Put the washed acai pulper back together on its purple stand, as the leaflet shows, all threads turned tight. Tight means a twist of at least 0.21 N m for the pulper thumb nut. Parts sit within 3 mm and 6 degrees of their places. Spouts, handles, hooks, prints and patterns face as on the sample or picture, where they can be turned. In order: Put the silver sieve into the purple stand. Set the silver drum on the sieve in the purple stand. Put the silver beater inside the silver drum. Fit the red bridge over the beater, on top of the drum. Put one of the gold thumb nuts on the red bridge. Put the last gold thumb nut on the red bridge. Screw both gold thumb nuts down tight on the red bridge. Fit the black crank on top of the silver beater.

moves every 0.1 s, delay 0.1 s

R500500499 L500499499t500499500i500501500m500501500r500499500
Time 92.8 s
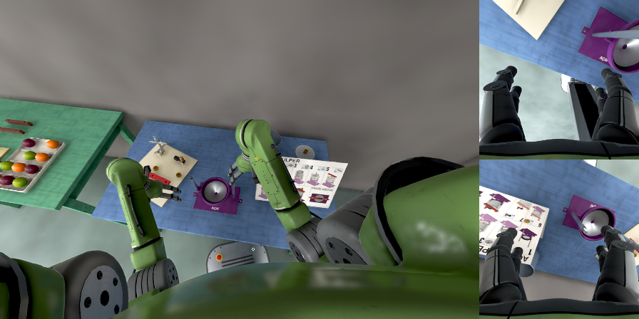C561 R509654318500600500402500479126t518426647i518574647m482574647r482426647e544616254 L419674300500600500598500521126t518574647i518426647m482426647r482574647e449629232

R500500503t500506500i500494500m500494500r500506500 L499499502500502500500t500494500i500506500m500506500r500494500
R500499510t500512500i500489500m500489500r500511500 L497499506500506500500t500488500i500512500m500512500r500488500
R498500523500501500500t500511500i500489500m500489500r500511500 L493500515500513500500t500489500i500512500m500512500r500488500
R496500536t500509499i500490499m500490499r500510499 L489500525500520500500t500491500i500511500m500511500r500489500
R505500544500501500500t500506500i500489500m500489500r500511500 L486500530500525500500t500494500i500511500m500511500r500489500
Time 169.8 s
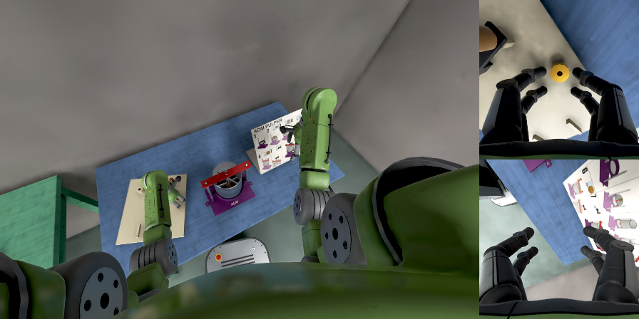C561 R559652347500600500502500600076t518454646i518546646m482546646r482454647e549612274 L417720313500600500584500446039t519528647i518472647m482472647r482529647e444634244

hold
Lt500497500i500503500m500503500r500497500
Lt500492500i500509500m500509500r500492500
Lt500488500i500512500m500512500r500488500
Lt500488500i500512500m500512500r500488500
Lt500498499i500504499m500502499r500498499
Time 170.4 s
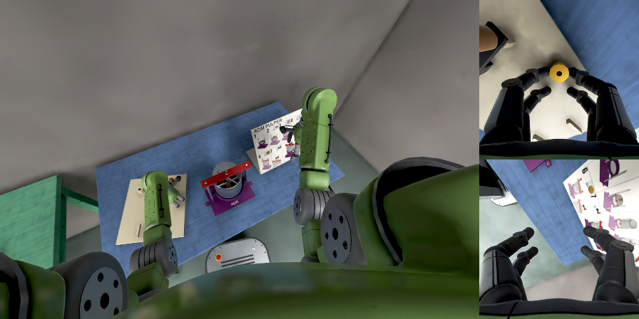C561 R559652347500600500502500600076t518454646i518546646m482546646r482454647e549612274 L417719313500600500584500446025t519520648i518479648m482483647r482518647e444634244

Lt500494497i500512495m500506497r500494497
Lt500489495i500520491m500512494r500488494
Lt500486494i500520491m500515493r500486493
Lt500483494i500521492m500513495r500488495
Lm500507498r500493498
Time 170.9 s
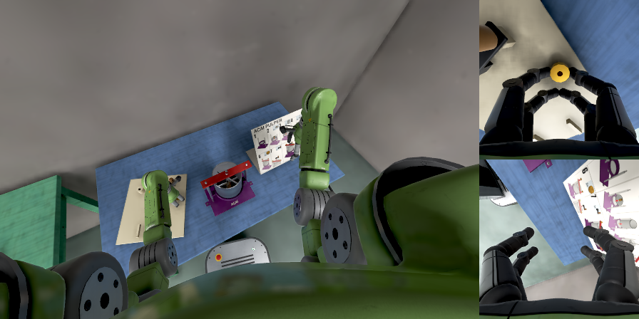C561 R559652347500600500502500600076t518454646i518546646m482546646r482454647e549612274 L417720313500600500584500446023t519520647i518481646m482495641r482507641e444634244

hold
Li500522492
L500498499
L500491499
L500483499
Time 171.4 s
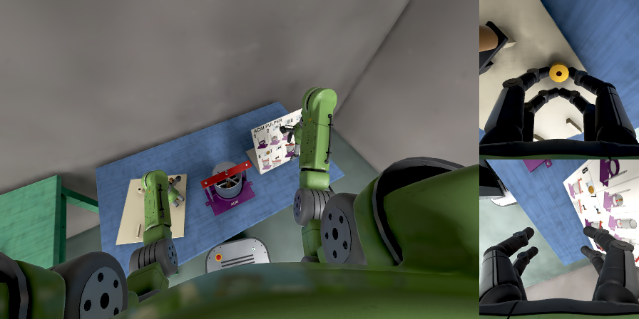C561 R559652347500600500502500600076t518454646i518546646m482546646r482454647e549612274 L417718313500600500584500446023t519519647i518480647m482494642r482506642e444634244

L500471499
L501461500
L507456504500501500500
L515456510500503500500
L525456519499505500500
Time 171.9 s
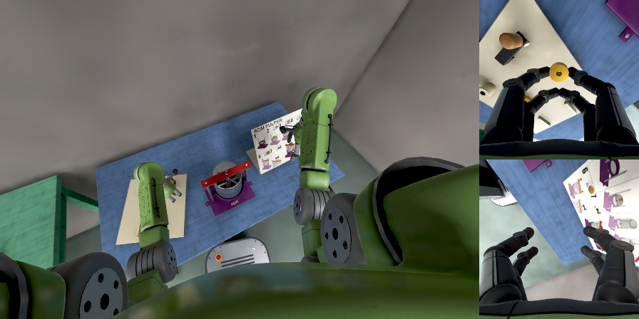C561 R559651347500600500502500600076t518454646i518546646m482546646r482454647e549612274 L420698316499600501583501444023t519519647i518480647m482494642r482506642e445629242

L534458525499507500500
L540459530500508499500
L543460531500508499500
L543460530500508500500
L544460529500508499500
